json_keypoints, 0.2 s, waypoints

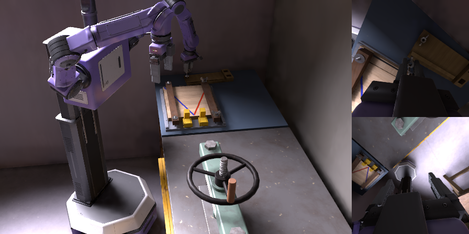R 471 -186 549, 0 0 -100, 0 -100 0, 94. L 236 648 111, -14 11 -98, 58 82 1, 19. Base. Camera 1007 -1281 1197, -33 75 -57, 92 40 -1
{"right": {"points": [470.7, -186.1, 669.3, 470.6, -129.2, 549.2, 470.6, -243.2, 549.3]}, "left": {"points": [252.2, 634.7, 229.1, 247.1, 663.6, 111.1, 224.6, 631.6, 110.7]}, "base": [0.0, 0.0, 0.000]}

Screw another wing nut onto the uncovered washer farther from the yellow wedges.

{"right": {"points": [470.4, -186.2, 669.4, 470.5, -129.2, 549.4, 470.4, -243.2, 549.3]}, "left": {"points": [219.3, 562.0, 259.4, 206.8, 581.5, 141.3, 196.0, 564.6, 141.3]}, "base": [-0.1, 0.0, 0.000]}
